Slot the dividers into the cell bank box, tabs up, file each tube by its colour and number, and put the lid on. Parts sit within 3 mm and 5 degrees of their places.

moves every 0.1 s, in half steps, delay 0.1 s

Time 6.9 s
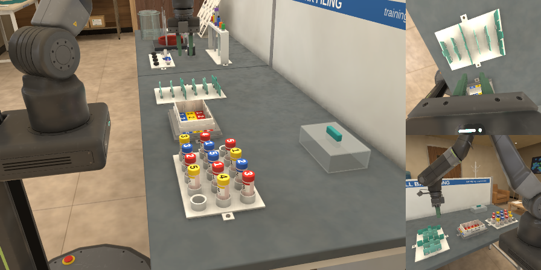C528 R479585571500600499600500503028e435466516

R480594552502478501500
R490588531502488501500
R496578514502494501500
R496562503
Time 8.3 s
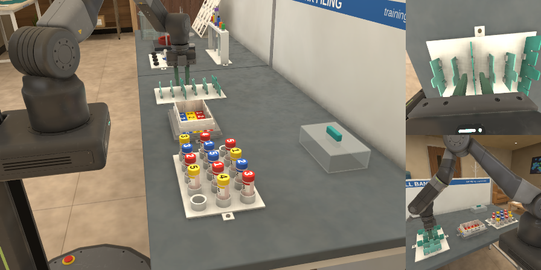C528 R474616584500600500598500521028e437487536

hold
hold
R499498497500500500472
hold
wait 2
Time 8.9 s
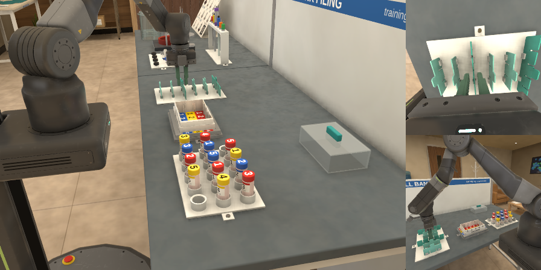C528 R474616584500600500598500521007e437487536

hold
hold
R497490496
R497476496
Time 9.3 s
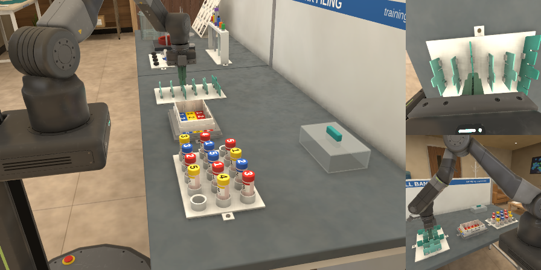C528 R474616584500600500598500521001e437487536

R497450496
R498422495
R501412478
R505424452
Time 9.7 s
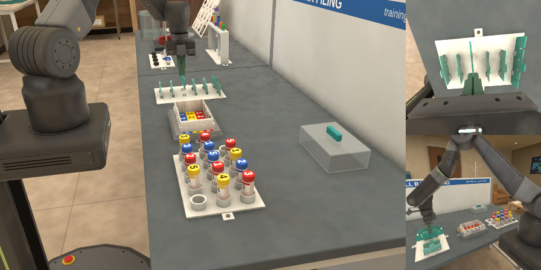C528 R474603584500600500598500521001e436480532

R509446420502500501500
R513472393
R514490376502500501500
R515498370
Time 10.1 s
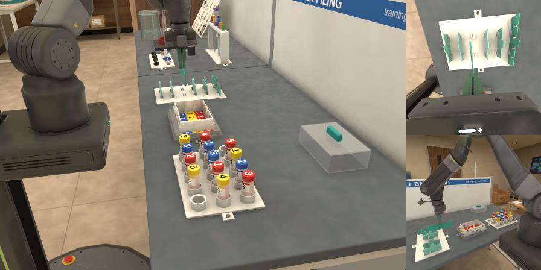C528 R476594565500600501598500521001e435468519

R516498368
R515498370502500501500
R514498372
R515500374
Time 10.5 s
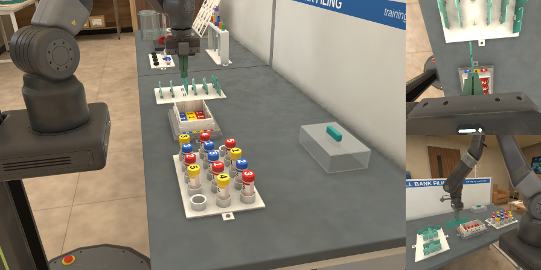C528 R480594540499600503598500521001e438460505

R514500387500500500500
R510498405
R507500428500502500500
R504504453
